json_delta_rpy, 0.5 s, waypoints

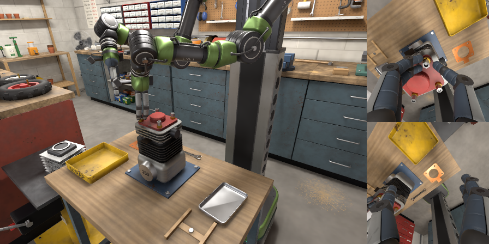R 535 -335 310, 0 0 -100, -59 -81 0, 126, tips 0 -75 146, 12 74 147, -12 74 147. L 584 -145 257, 9 -5 -99, -56 -83 -1, 19, tips 0 18 145, 12 -18 146, -12 -18 147. Base. Camera 1027 395 549, -70 -56 -44, -61 79 -4

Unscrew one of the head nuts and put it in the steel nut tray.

{"right": {"position": {"x": -0.2, "y": -0.2, "z": 0.0}, "rotation": {"roll": 0.0, "pitch": -0.1, "yaw": 0.0}, "index": {"index_x": 0.0, "index_y": -0.1, "index_z": 0.0}, "middle": {"middle_x": 0.0, "middle_y": -0.1, "middle_z": 0.0}}, "left": {"position": {"x": -1.5, "y": -0.1, "z": 1.0}, "rotation": {"roll": -1.1, "pitch": -1.0, "yaw": -18.6}, "thumb": {"thumb_x": 0.0, "thumb_y": 0.3, "thumb_z": -0.1}, "index": {"index_x": 0.0, "index_y": -0.2, "index_z": 0.0}, "middle": {"middle_x": 0.0, "middle_y": -0.1, "middle_z": 0.0}}, "base": {"forward": -0.1, "left": 0.0, "turn_left": 0.0}}
